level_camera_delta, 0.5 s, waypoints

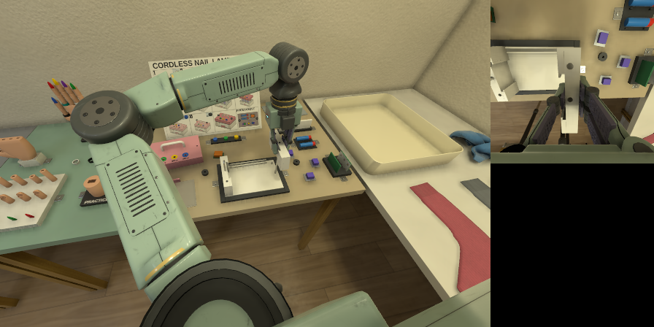R 108 408 427, 7 100 -4, 98 -6 18, 18. Base. Camera 545, 0 75 66, 100 0 0

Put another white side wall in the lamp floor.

R502508499503500505482 B500500500
